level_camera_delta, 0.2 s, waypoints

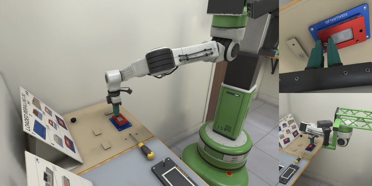R -154 581 850, 0 100 0, 38 0 -93, 14. Base. Camera 630, -1 47 88, 100 3 0

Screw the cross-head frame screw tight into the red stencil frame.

R500500500500444500500 B500500500
